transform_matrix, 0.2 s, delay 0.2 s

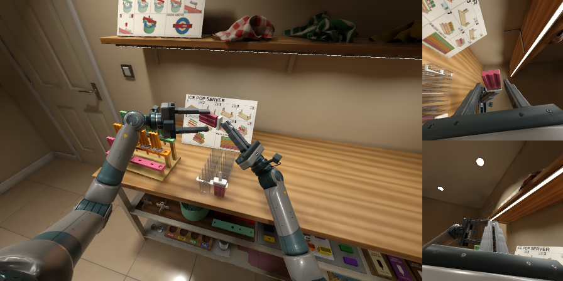R 656 96 1169, 33 74 59, 93 -35 -9, 5. L 669 179 1170, 42 -90 -9, 9 -6 99, 64. Base. Head 14 37. Camera 140 24 1490, 77 20 -60, 25 -97 0
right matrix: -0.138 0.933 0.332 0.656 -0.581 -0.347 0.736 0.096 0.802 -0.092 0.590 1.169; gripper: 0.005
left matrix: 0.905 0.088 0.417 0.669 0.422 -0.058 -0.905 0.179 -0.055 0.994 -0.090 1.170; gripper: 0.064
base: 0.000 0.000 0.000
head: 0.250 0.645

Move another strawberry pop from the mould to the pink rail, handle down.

right matrix: -0.138 0.933 0.331 0.656 -0.583 -0.347 0.735 0.096 0.801 -0.091 0.592 1.169; gripper: 0.000
left matrix: 0.904 0.087 0.418 0.680 0.424 -0.057 -0.904 0.157 -0.055 0.995 -0.089 1.167
head: 0.250 0.647
